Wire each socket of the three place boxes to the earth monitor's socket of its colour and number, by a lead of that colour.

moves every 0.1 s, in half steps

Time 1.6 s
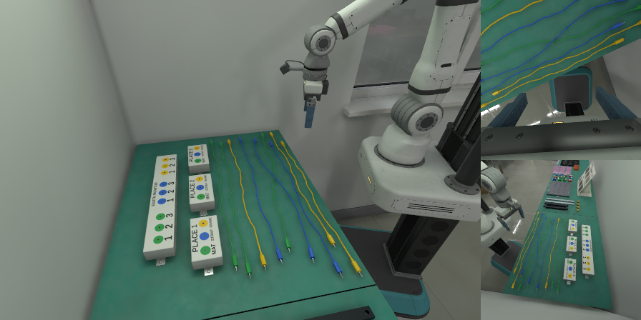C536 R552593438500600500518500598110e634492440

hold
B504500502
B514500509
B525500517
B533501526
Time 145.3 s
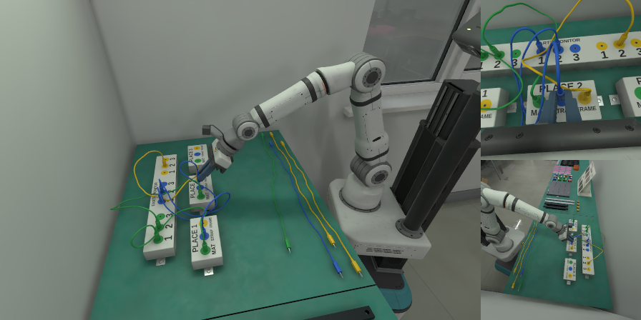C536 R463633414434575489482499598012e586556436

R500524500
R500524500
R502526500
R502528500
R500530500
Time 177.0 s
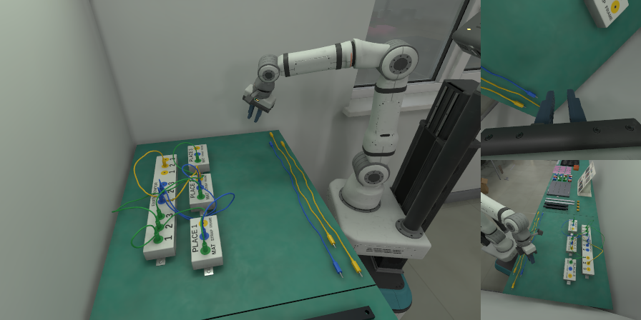C536 R512614480481593533414468540020e613550445

R559530535525480482500
R555534534525478482500
R551540534525478482500
R546546530525480484500
R539556524525480484500
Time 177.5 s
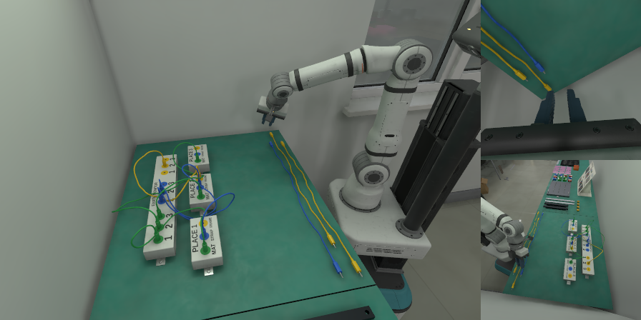C536 R527625490488585551404477515020e621550443

R532562518525480482500
R524566512525478482500
R515570508525478484500
R507560504523480483500
R502548500523480483500
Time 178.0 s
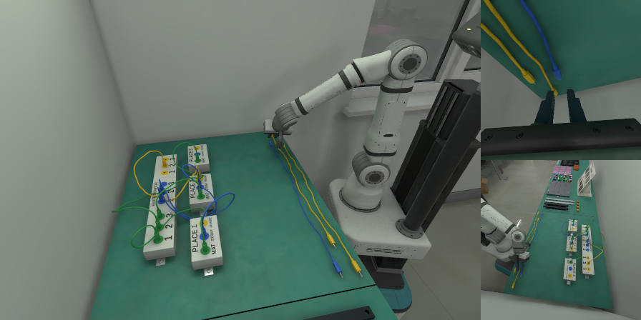C536 R532642493489573568401492492020e616550444

R500532500518484486500
R500518498513488491500
R500508500
hold
hold
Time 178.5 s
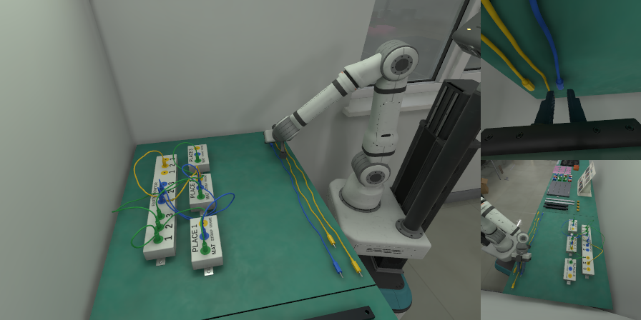C536 R532647493487566574402501482020e611550444

R498510500
R498518500
R498516500
R500508498
R499504498
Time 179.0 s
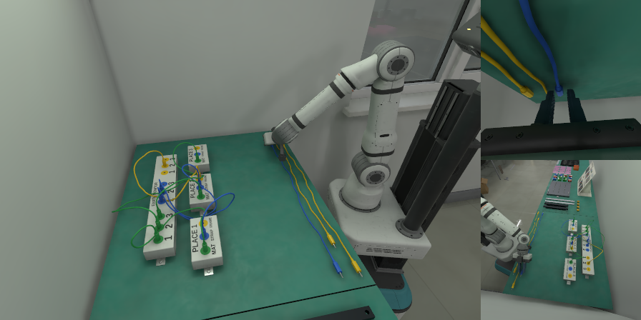C536 R532650493487566574402501483020e609551444

R496502499
hold
R498500500
R498502500
R498504500
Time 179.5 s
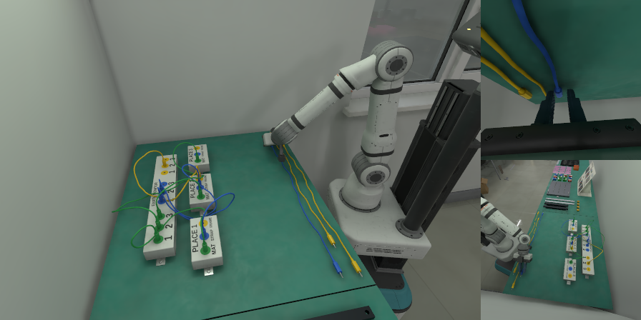C536 R531650493487566574402501483020e608551444

R500504500
R502504500
hold
hold
R500500500500502500480
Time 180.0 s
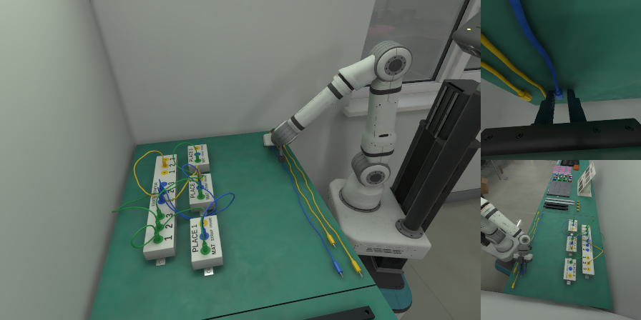C536 R531651493487566574402501482020e607551444

hold
hold
hold
hold
hold
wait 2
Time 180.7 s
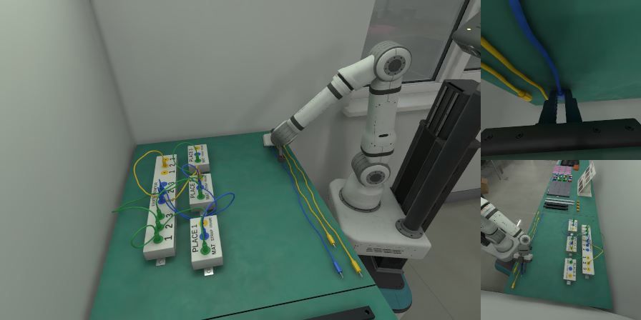C536 R531651493488566574401501483012e607551444

R498486500
R495468497500500502500
R484440490495502503500
R472418481490508506500
R460412471484514513500
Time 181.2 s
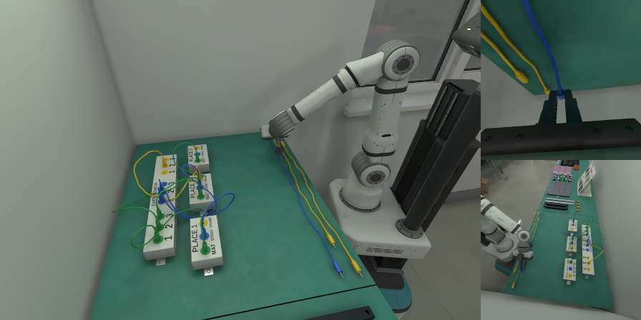C536 R528639490488569571401498486012e613550444

R449416465480518516500
R440424458475522516500
R436430453475522516500
R432438452477522517500
R430446449477522519500
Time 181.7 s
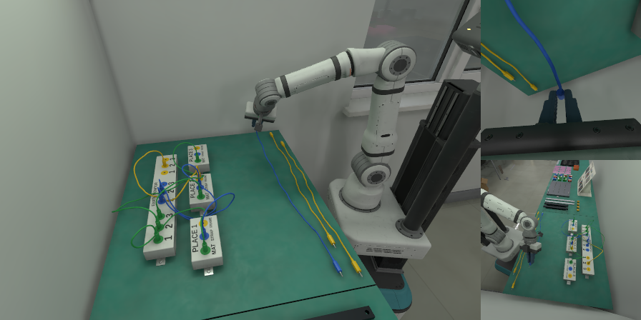C536 R512619479489581557402482508012e608551443

R427456447475520518500
R425462444475520518500
R423468446475522518500
R423472444475522518500
R423478444475520518500
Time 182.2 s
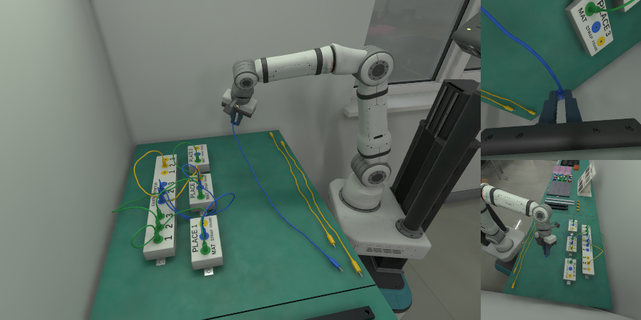C536 R491608463485591539410470533012e593554442

R421482443477520517500
R421486443477522517500
R421488443475522518500
R423492444475520518500
R423496444475520518500
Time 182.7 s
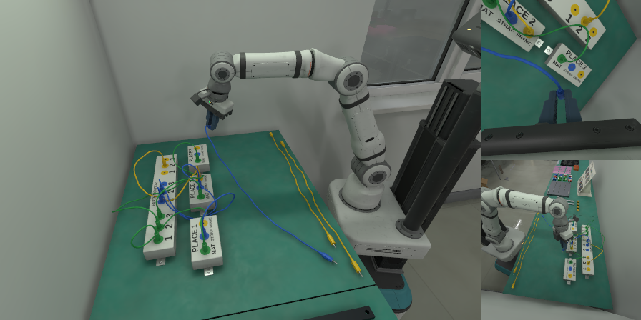C536 R470604448476594522425467557012e576561440

R423500444475522518500
R425502444475522518500
R425506444475520518500
R427510445475520518500
R429516447475520518500
